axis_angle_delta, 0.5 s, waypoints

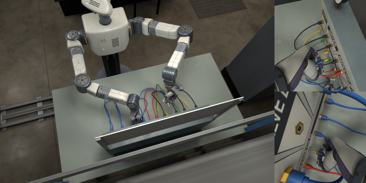R 686 71 49, 43 61 -66, -4 -72 -69, 3, tips 17 34 106, 18 57 110, 6 45 62, -10 44 55, -22 42 51. L 649 236 204, 45 -55 -70, -1 -79 61, 4, tips 17 -32 107, 18 -57 108, 6 -45 63, -11 -44 55, -22 -42 50. Base. Camera 981 -84 1350, -37 13 -92, 28 96 2

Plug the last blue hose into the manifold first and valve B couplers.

right position: 1.2 -0.4 0.4; rotation: 0.64 0.29 -0.71 1.2; gripper: 0.0; thumb: 0.3 2.2 -1.3; index: 0.6 -2.5 -1.8; middle: 0.0 -0.1 -0.1; ring: 0.0 0.0 0.0; little: 0.0 0.0 0.0
left position: 0.0 0.0 0.0; rotation: 0.00 -0.91 0.41 0.8; gripper: 0.0; thumb: 0.0 -0.8 -0.5; index: 0.3 1.3 -0.8; middle: 0.0 0.0 0.0; ring: 0.1 0.1 0.0; little: 0.1 0.0 0.0
base: 0.0 0.1 0.0
